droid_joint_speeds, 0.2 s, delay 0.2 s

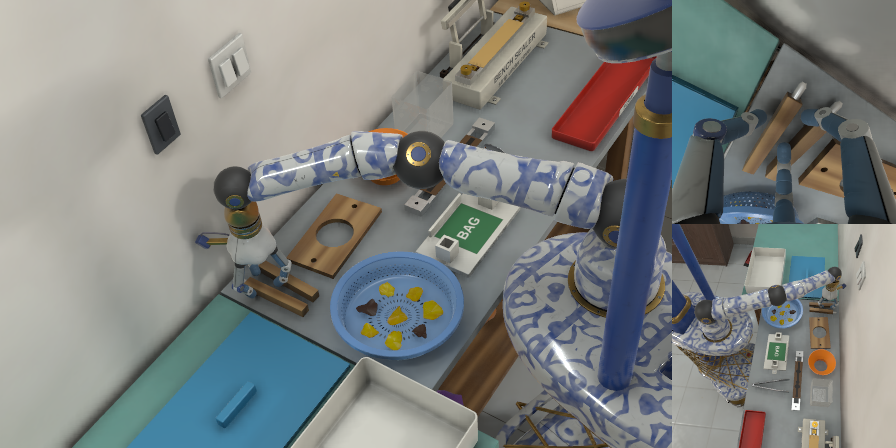R joints -25 79 57 36 124 -80 -51, 561 415 32, 0 0 -100, 28 -96 0, 45, tips 0 -31 146, 27 15 147, -27 15 147. Torso joints 490. Base. Camera -501 877 1330, 59 -36 -72, -62 -77 -12

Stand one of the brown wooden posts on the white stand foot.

[-0.01, 0.01, 0.00, -0.01, 0.00, 0.00, 0.00, 0.68, 0.000, 0.000, 0.000, 0.000, 0.000, 0.000, 0.000, 0.000, 0.000, 0.000, 0.000, 0.000, 0.00]
